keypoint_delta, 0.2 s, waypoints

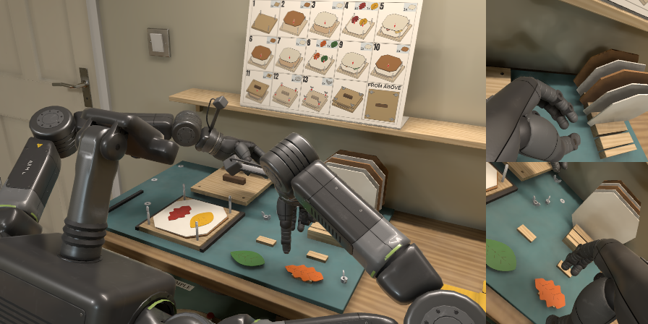R 91 454 720, 0 100 0, 34 0 94, 63, tips 15 8 124, 24 85 126, 6 86 125, -9 40 66, -21 39 59. L 56 439 982, 68 53 -51, -49 -19 -85, 12, tips 15 -33 125, 24 -60 125, 6 -60 126, -10 -40 66, -21 -39 59. Base. Camera 578, 0 39 92, 100 1 0

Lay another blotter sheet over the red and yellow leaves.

R500500500502499505499499496t500500500i500501500m500500500r500500500l500500500 L544511492506507511511499520t500500500m500500500r500500500l500500500 B500500500
